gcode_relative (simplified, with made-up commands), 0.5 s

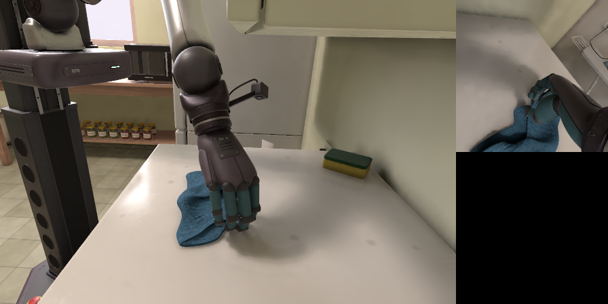R 657 -126 867, -1 11 -99, 80 -59 -7, 20, tips 16 32 123, 20 65 124, 4 69 125, -13 67 122, -28 68 109. Camera 814 -469 1135, -42 82 -39, 88 47 3

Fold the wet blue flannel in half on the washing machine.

G91 G1 X-1.1 Y0.3 Z0.0 A0.2 B0.2 C0.5 S23.7
M100 (thumb) 0.0 -3.7 1.1
M100 (index) 0.5 0.6 1.4
M100 (middle) 0.0 -1.3 0.0
M100 (ring) -0.1 -3.7 -0.5
M100 (little) -0.1 -4.1 0.0
